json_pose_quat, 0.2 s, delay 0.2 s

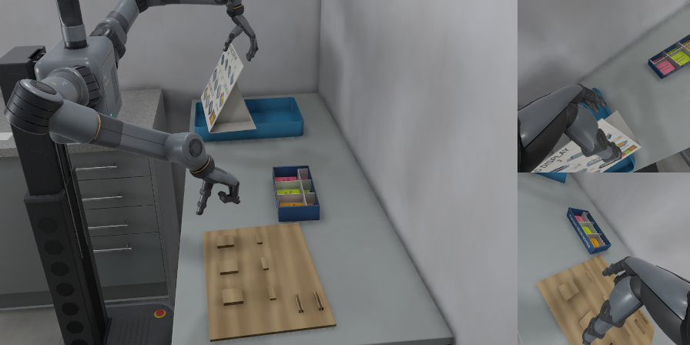R 432 -323 174, -8 -4 -100, 90 42 -9, 71, tips 17 -13 122, 29 105 124, 6 43 75, -13 40 67. L 525 390 395, -41 -4 -91, -91 -7 41, 78, tips 17 0 124, 28 -94 125, 6 -94 125, -17 -94 121. Base. Camera 454 -1511 909, 6 88 -47, 100 -8 -3
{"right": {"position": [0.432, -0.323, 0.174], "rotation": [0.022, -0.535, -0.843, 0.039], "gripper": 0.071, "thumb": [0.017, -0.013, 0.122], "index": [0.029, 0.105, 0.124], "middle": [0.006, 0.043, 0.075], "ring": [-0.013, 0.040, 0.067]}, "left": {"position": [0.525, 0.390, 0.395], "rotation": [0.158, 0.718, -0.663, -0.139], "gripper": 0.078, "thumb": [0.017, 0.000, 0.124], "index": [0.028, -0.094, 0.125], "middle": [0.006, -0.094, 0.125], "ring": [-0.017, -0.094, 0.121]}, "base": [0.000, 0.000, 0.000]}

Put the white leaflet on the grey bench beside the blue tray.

{"right": {"position": [0.432, -0.322, 0.174], "thumb": [0.017, -0.012, 0.122], "index": [0.028, 0.105, 0.124]}, "left": {"position": [0.526, 0.491, 0.400], "rotation": [0.157, 0.718, -0.663, -0.140], "gripper": 0.055, "thumb": [0.017, -0.009, 0.124], "index": [0.027, -0.085, 0.125], "middle": [0.006, -0.085, 0.125], "ring": [-0.016, -0.081, 0.121]}}
